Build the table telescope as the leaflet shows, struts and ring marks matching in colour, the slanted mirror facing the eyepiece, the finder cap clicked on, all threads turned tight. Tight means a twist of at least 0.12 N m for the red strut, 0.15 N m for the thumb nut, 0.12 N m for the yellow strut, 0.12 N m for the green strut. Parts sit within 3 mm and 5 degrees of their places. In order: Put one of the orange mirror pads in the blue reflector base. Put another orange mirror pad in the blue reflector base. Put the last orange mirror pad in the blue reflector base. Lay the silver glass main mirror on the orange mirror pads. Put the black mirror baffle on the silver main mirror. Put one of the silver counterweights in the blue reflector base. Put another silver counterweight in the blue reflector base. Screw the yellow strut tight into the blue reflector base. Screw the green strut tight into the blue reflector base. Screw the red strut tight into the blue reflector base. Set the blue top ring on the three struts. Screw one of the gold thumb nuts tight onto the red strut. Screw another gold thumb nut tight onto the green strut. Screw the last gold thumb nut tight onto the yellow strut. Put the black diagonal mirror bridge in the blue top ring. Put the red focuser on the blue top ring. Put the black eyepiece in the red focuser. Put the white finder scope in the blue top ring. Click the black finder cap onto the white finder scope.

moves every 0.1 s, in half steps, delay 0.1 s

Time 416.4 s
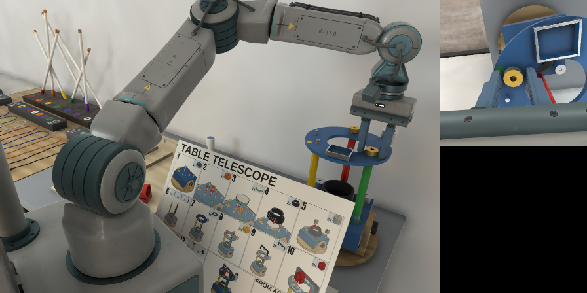C527 R583588409500600500414500551035e497523430

R498498499500380500500
R500500500500380500500
R501500498499380502500e502468470
R501500498499380502500
R501500503502380501500e502472470
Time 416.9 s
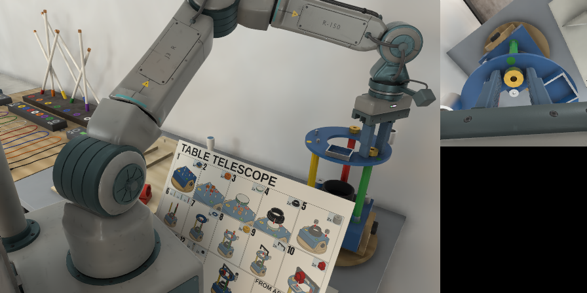C527 R582587409500600500415500448035e497514423

R500498500502380501500
R499498497500380500500
R500500500500380500500e503476468
R500500500500380500500
R500500500500388500500
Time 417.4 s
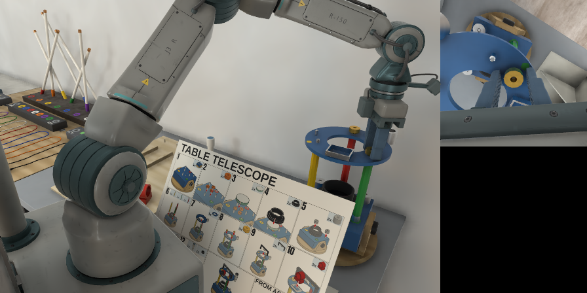C527 R583587409500600500507500400035e498507414

R498498499500430500500
R500500500500474500500
hold
hold
R500500500500500500479
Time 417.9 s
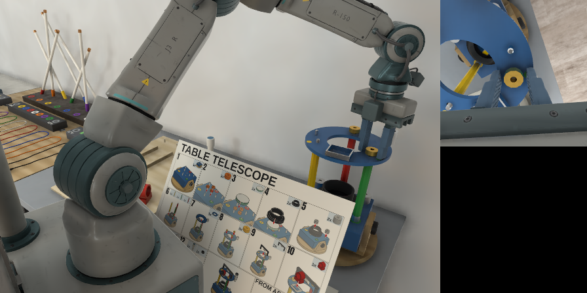C527 R583587409500600500557499418035e498504409

hold
R500500500
hold
R500500500500506500500
R500500500500540500500
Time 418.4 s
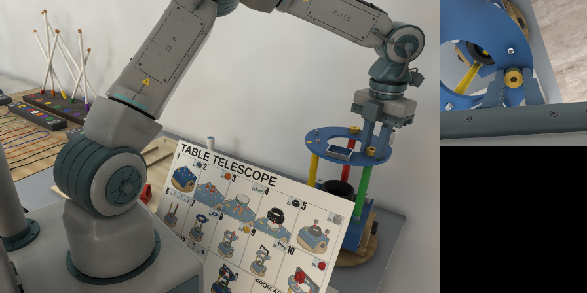C527 R583587409500600500557499418024e498504409

R500500500500576500500e496516525
R500500500500592500500
R500500500500596500500
R500500500501596498500e495520531
R500500500501596498500
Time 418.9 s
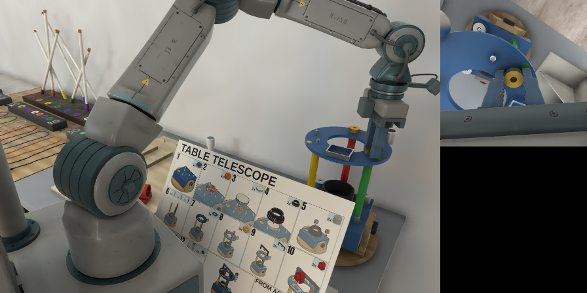C527 R583587409500600500490500401024e498507414

R500500500498596499500
R500500500500592500500
R500500500500572500500e497520523
R500500500500552500500
R500500500500540500500
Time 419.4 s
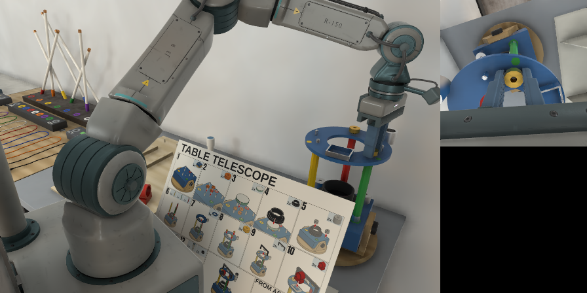C527 R583587409500600500424500435024e497513421

R500500500498536499500
R500500500498536499500
R500500500500538500500
R500500500500538500500
R499500502500536500500
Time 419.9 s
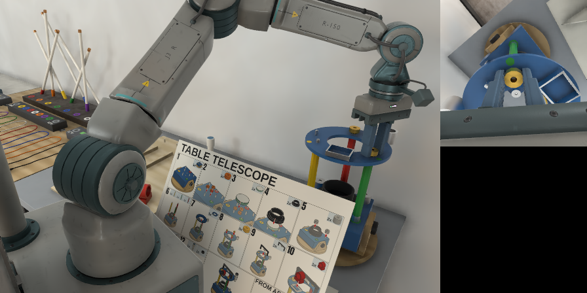C527 R583587409500600500406500465024e497515424

R499500502500536500500e500516513
R500500500500490500500
hold
hold
hold
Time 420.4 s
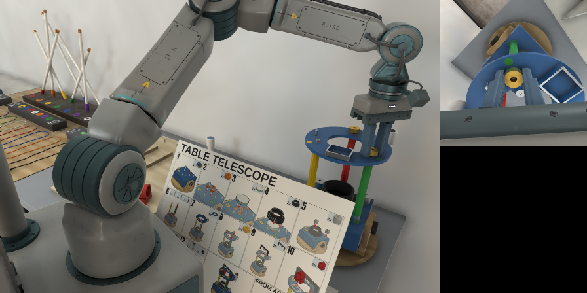C527 R582587409500600500404500470023e497517425

hold
R500500500500504500500
R500500500500510500500
hold
hold
hold
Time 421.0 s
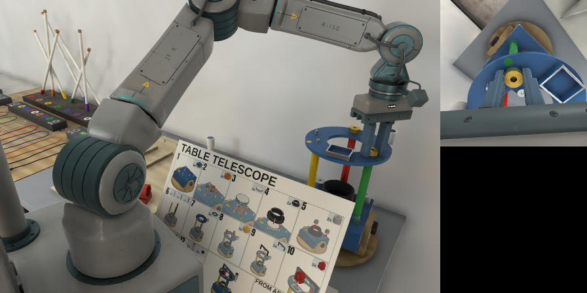C527 R582587409500600499404500474023e497517425

R500500500500502500517
hold
hold
hold
R500486500
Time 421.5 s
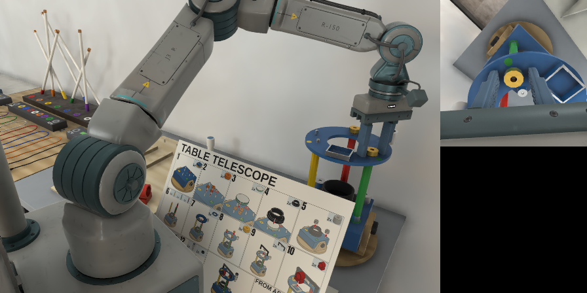C527 R582588409500600500403500474040e497517425

R501462503
R491446522
R471450552500496500500
R446468574500490500500
R427486577500482500500
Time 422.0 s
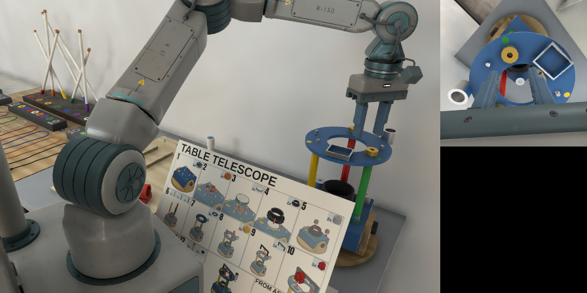C527 R579578416500600500404500473040e493513425

R415498569500476500500e417476518
R409506563502474501500e414478514
R408514561499474502500
R405516557499474502500
R405520554500474500500
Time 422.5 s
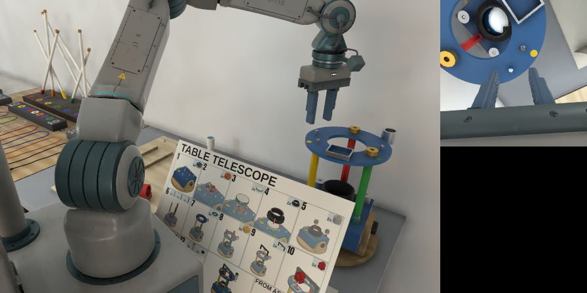C527 R556579434500600499412500452040e471507428

R405522553502474501500
R404524552500474500500e425488493
R405524550500474500500e425490493
R401524548499474502500e429492488
R402526546501474503500e434492484
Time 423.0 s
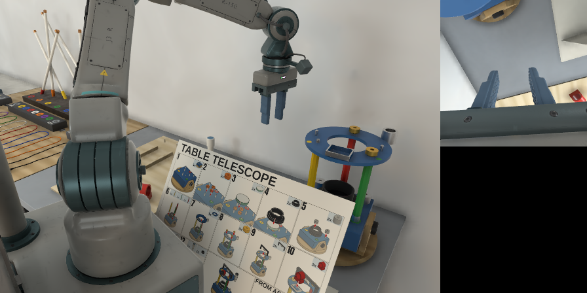C527 R530585448501600500426500433040e450503426

R403528545502474501500
R403528545500474500500
R402530542500474500500
R402532542500474500500
R401532539499474502500e446504486
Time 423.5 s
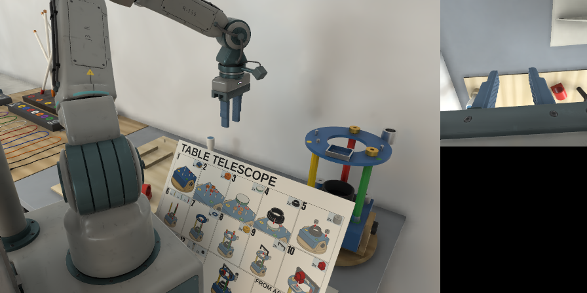C527 R504593460500600500444500417040e434501422

R401532539499474502500e448508487
R401532539502474501500e451508486
R400532536502474501500
R399534534500474500500
R401536535500474500500
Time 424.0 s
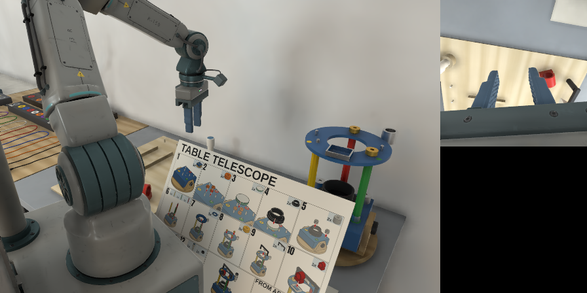C527 R478601470500600500465500406040e420503418

R401536535502474501500
R400536532501474503500e458518494
R399536529499474502500
R398538528500474500500
R400538525502474501500
